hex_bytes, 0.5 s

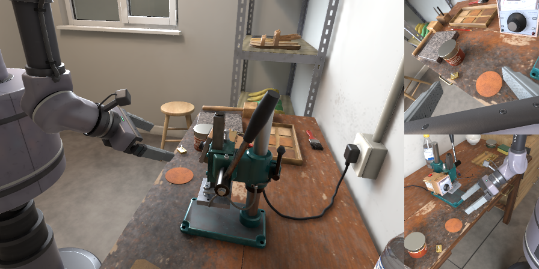R -107 308 576, 58 56 60, 54 29 -79, 110. Camera 447, 1 45 89, 100 -3 0

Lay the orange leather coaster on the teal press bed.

6F086FA8C4EA69787C000
